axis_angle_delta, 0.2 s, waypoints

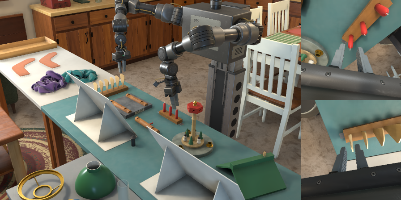R 419 -414 140, 0 0 -100, 100 -3 0, 20. L 448 96 100, -8 19 -98, -92 -40 0, 28. Base. Camera 1530 1144 912, -58 -67 -46, -75 66 -1

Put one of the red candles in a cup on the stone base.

right position: 0.0 0.0 0.0
left position: -0.1 0.5 -2.2
base: 0.0 0.0 0.0
